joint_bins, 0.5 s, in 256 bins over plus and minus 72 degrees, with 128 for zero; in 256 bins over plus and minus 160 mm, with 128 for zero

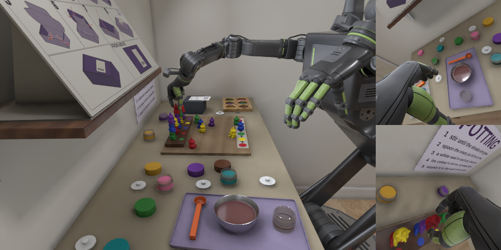R joints 96 21 -101 67 61 -97 107, 627 -212 137, 1 -4 -100, 47 -88 4, 22, tips 15 21 125, 16 72 126, 6 44 73, -10 40 65, -22 40 56. L joints 37 85 -4 118 84 -88 28, 397 400 273, 0 0 -100, -100 0 0, 96, tips 15 12 123, 21 -106 124, 4 -106 125, -13 -107 122, -28 -104 102. Torso joints 348. Base. Camera 714 834 458, -12 -92 -37, -99 15 -6

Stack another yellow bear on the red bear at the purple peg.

135 121 127 128 142 109 139 58 128 128 128 128 128 128 128 128 128 128 128 129 129 128 129 126 129 129 128 128 129 128 255 128 128 128 128 128 128 128 128 128 128 128 128 128 128 128 129 128 128 128
